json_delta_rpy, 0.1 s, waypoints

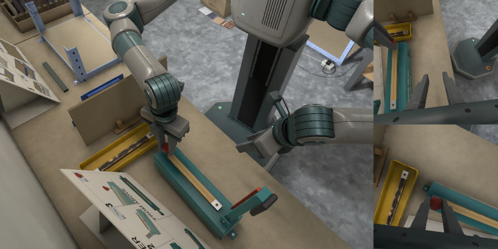R 653 27 109, 0 0 -100, -9 100 0, 28. L 524 219 172, -8 -47 -88, -99 17 0, 36. Base. Camera 962 343 862, -45 -35 -82, -64 77 2

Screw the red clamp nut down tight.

{"right": {"position": {"x": 0.3, "y": 1.1, "z": -0.8}, "rotation": {"roll": -0.1, "pitch": 0.5, "yaw": -34.5}, "grip": 0.00}, "left": {"position": {"x": 0.4, "y": -0.7, "z": 0.1}, "rotation": {"roll": 0.3, "pitch": 0.1, "yaw": 0.0}}, "base": {"forward": 0.2, "left": -0.3, "turn_left": 0.0}}
